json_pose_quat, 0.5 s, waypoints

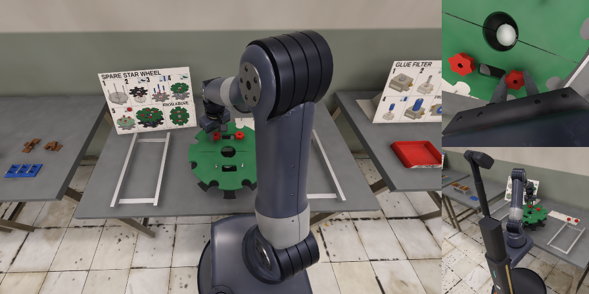R 476 148 166, 0 0 -100, -57 82 0, 34. Base. Head -3 54. Camera 14 151 734, 58 -3 -81, -5 -100 0
{"arm": {"position": [0.476, 0.148, 0.166], "rotation": [0.001, -0.297, 0.955, 0.001], "gripper": 0.034}, "base": [0.000, 0.000, 0.000], "head": [-0.052, 0.951]}

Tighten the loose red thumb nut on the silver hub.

{"arm": {"position": [0.476, 0.147, 0.165], "rotation": [-0.001, -0.297, 0.955, -0.003], "gripper": 0.049}}
